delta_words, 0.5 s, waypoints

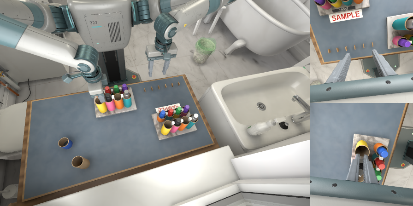R -183 639 357, 0 100 0, -28 0 96, 11. L 77 593 499, 0 100 0, -96 0 -27, 64. Base. Camera 778, 10 88 47, 99 -11 0

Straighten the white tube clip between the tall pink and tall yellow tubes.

R up 2 tipaway 0 close 11 L right 0 tipaway 0 B500500500
